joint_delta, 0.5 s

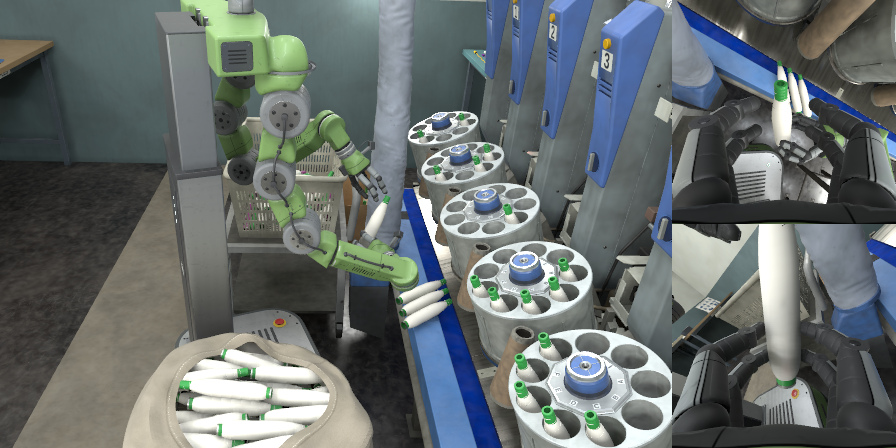R joints 20 -10 20 61 123 -133 64, 378 -56 663, 0 99 -17, 79 -10 -60, 32, tips 19 -25 146, 18 24 146, -18 24 146, -18 -23 146. L joints -32 -24 30 122 141 113 -88, 419 -3 802, 52 -27 -81, 3 -94 34, 53, tips 18 35 147, 18 -35 147, -18 -35 146, -18 34 147. Torso joints 578. Base. Camera -262 -1367 1566, 33 80 -50, 93 -36 3

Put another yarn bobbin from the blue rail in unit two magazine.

R500500500500500500500485t500517494i500478492m500478492r500523491 L503520464476530434542483t500489500i500511500m500511500r500489500 B500500500
